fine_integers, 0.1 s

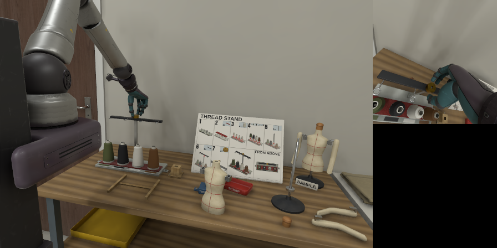R 651 47 261, -2 0 -100, 98 -21 -2, 35, tips 15 21 124, 24 71 125, 7 72 125, -10 41 65, -21 39 59. Base. Camera -409 -461 507, 94 23 -24, 24 -97 5
65123,4716,26117,-24306,-19700,181,3547,1482,2113,12421,2356,7132,12484,659,7188,12531,-1026,4092,6524,-2124,3881,5936,0,0,0

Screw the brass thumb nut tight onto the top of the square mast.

65321,5020,26537,-19955,-24228,90,3564,1509,2093,12429,2353,7138,12482,661,7177,12531,-1028,3995,6573,-2083,3888,5940,-15,-13,1
